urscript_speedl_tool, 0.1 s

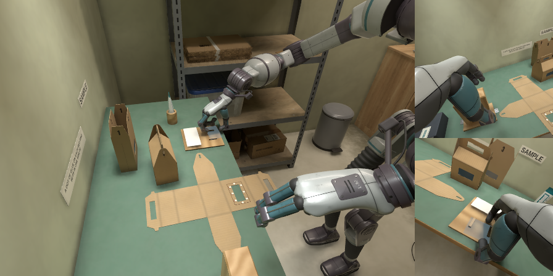R 29 681 905, -4 98 -20, -95 -10 -30, 29, tips 24 24 133, 25 93 135, 8 54 93. L 157 416 296, -27 92 28, 95 21 24, 90, tips 21 -3 153, 30 -113 155, 6 -113 154. Base. Camera 697, 0 62 78, 100 0 0

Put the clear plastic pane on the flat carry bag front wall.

speedl(in_tool([-0.006, 0.008, 0.012, 0.00, 0.00, 0.00]), a=5) # right
rq_move(192) # right
set_thumb([0.000, 0.000, 0.000]) # right
set_index([0.000, 0.000, 0.000]) # right
set_middle([0.000, 0.000, 0.000]) # right
speedl(in_tool([0.000, 0.000, 0.000, 0.00, 0.00, 0.00]), a=5) # left
rq_move(63) # left
set_thumb([0.000, 0.000, 0.000]) # left
set_index([0.000, 0.000, 0.000]) # left
set_middle([0.000, 0.000, 0.000]) # left
set_base([0.000, 0.000, 0.00])
